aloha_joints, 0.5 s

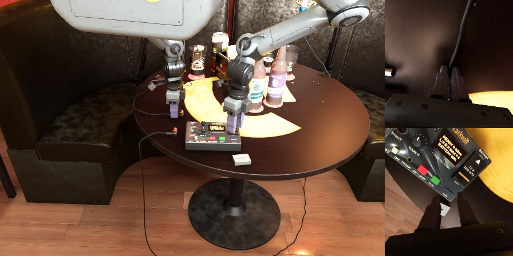R joints 60 40 -114 106 -53 -33 -94, 295 -189 859, 1 0 -100, 90 -43 1, 34. L joints 59 6 -118 54 -48 -9 62, 442 78 777, 0 0 -100, 99 16 0, 10. Torso joints 760. Camera -668 -276 1510, 80 20 -57, 25 -97 1
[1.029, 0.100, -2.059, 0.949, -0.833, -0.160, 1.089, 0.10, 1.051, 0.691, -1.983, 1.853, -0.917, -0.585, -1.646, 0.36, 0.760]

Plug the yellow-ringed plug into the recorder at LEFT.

[1.056, 0.181, -1.979, 1.070, -0.889, -0.141, 1.174, 0.00, 1.007, 0.721, -1.855, 1.832, -0.864, -0.444, -1.421, 0.36, 0.760]
